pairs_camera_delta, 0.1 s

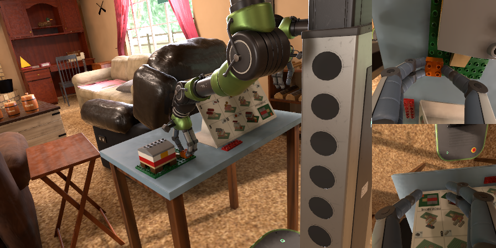R 409 -170 1131, 13 94 33, -75 31 -58, 42, tips 0 -30 145, 12 30 146, -12 29 147. L -1 98 1009, 16 94 30, -66 -13 74, 25, tips 0 21 144, 12 -21 147, -12 -21 146. Base. Camera 462, -13 -94 -33

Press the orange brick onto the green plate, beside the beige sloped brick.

R: position x=+0 y=+0 z=+0 grip=+1 thumb thumb_x=+0 thumb_y=+0 thumb_z=+0 index index_x=+0 index_y=-1 index_z=+1 middle middle_x=+0 middle_y=+0 middle_z=+0 | L: position x=+0 y=+5 z=+3 grip=-15 thumb thumb_x=+0 thumb_y=-29 thumb_z=-14 index index_x=+0 index_y=+27 index_z=-12 middle middle_x=+0 middle_y=+27 middle_z=-12 | base forward=+0 left=+0 turn_left=+0.0
